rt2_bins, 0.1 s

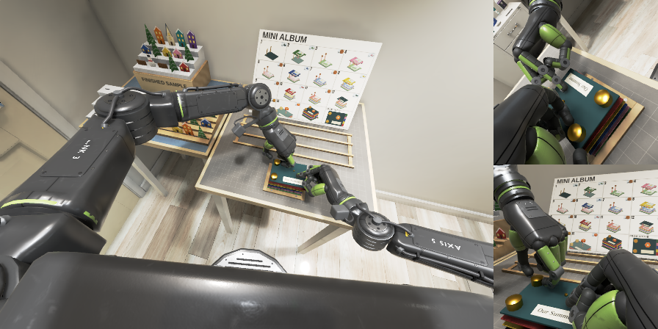R 378 -134 63, 38 65 -66, 91 -17 37, 0, tips 21 44 80, 17 50 125, 6 44 74, -10 40 66, -22 39 60. L 434 -63 54, 1 1 -100, 51 86 1, 18, tips 17 -24 107, 17 -71 107, 6 -44 74, -10 -40 65, -21 -39 59. Base. Head 5 57. Camera 92 5 548, 55 5 -84, 9 -100 0

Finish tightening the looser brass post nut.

0 128 128 128 128 128 128 255 128 128 128 128 128 128 128 128 128 128 128 128 128 128 128 128 128 128 127 128 132 207 128 128 128 128 128 128 128 128 128 128 128 128 128 129 129 128 128 128 128 128
